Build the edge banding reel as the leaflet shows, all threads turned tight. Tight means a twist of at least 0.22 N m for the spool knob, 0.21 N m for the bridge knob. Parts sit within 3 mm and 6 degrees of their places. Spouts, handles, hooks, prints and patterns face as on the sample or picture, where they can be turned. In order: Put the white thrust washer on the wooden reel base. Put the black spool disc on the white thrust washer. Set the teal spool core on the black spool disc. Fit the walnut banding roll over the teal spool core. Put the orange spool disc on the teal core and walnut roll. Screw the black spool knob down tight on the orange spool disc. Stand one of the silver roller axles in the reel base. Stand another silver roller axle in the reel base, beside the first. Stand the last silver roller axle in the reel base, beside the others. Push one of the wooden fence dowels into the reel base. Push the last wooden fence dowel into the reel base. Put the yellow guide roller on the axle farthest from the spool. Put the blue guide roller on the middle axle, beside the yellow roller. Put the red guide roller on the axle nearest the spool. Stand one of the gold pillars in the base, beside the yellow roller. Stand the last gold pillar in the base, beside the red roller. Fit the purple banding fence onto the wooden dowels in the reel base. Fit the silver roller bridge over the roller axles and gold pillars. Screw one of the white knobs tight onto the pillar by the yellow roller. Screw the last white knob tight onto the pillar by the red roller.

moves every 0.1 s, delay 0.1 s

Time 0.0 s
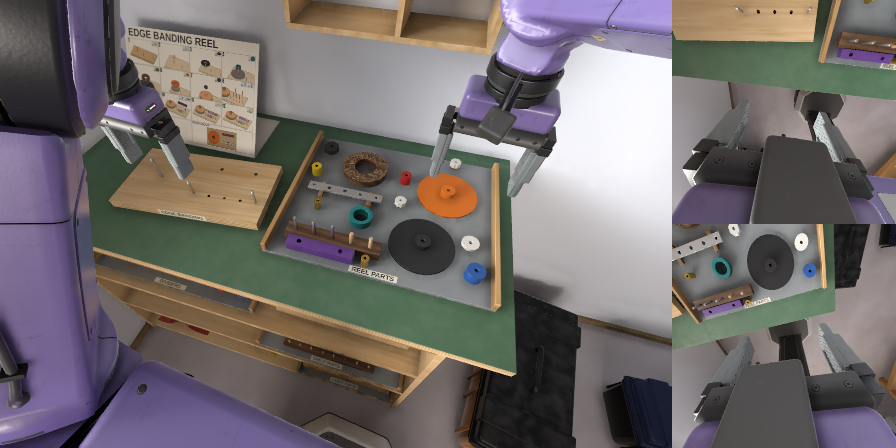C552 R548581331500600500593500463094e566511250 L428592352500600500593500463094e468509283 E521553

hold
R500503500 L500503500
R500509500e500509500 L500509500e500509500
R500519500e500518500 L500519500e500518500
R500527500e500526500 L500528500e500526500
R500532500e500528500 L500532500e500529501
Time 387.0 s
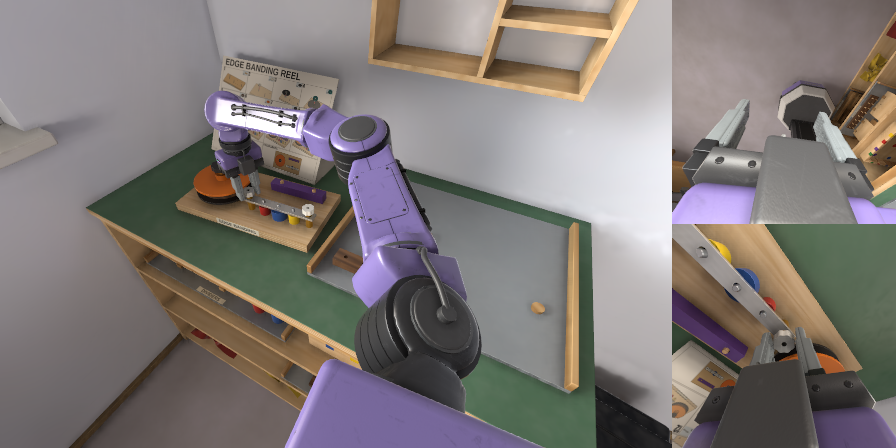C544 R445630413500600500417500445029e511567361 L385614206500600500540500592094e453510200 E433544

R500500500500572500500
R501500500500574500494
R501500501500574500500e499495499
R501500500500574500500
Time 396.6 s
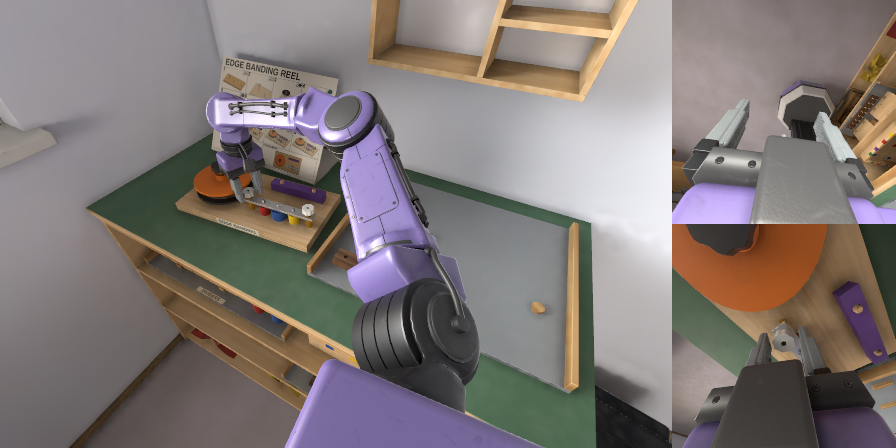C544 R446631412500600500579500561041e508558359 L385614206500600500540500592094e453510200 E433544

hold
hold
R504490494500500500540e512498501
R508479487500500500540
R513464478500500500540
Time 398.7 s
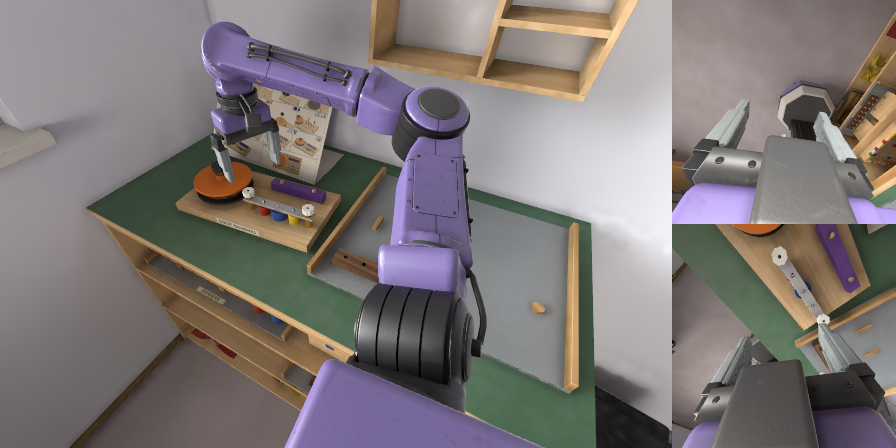C544 R458596391500600500579499561094e534556358 L385614206500600500540500592094e452510200 E433544

hold
hold
hold
hold
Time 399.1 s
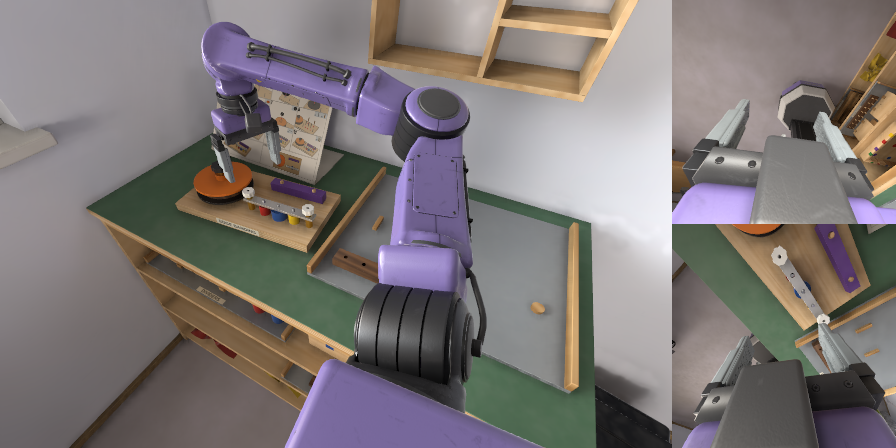C544 R458596391500600500579499561094e534556358 L385614206500600500540500592094e452510200 E433544

hold
hold
hold
hold
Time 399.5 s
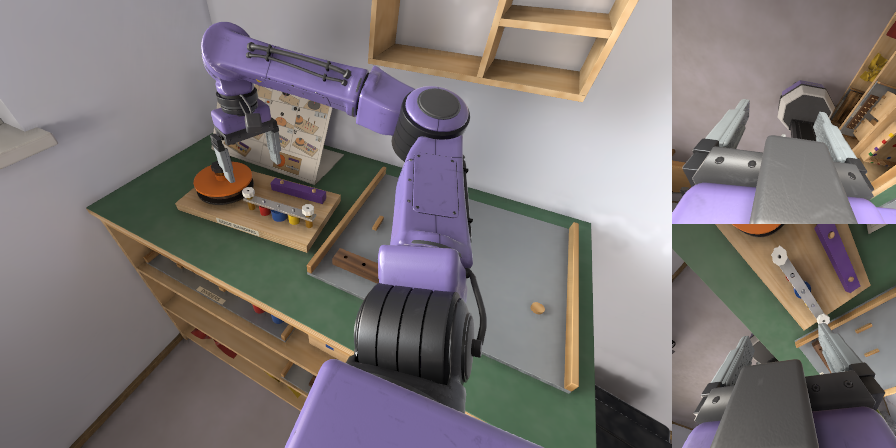C544 R458596391500600500579499561094e534556358 L385614206500600500540500592094e452510200 E433544

done
